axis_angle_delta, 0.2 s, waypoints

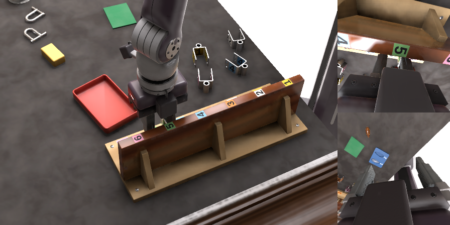R 413 34 201, 0 0 -100, 0 -100 0, 94. L 232 562 58, -1 -1 -100, 76 65 -1, 29. Camera 53 1208 884, 16 -63 -76, -97 -25 1

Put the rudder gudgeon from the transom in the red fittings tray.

right position: 0.0 0.0 0.0; rotation: 0.70 -0.71 0.08 0.1
left position: 0.0 -0.1 0.0; rotation: -0.76 0.58 0.30 0.1; gripper: 0.0
